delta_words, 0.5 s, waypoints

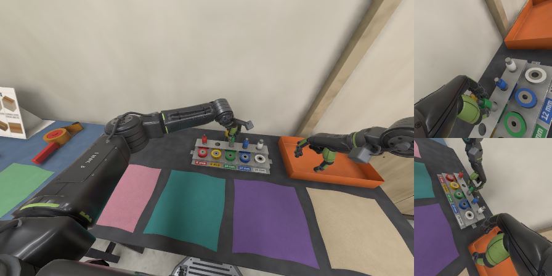R 343 380 287, 0 100 0, -41 0 91, 52, tips 15 13 125, 24 80 126, 6 81 126, -10 40 66, -21 39 59. L 122 455 479, -1 100 0, -62 -1 -79, 17, tips 14 -29 124, 24 -60 126, 6 -63 125, -10 -43 55, -22 -42 50. Base. Head 9 43. Camera 1398, 0 69 72, 100 0 0

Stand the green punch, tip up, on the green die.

R right 0 tipaway 0t500499500i500500500m500500500r500500500l499500500 L down 18 close 15t502478492i498513495m500511496r500500500l500500500 B500500500
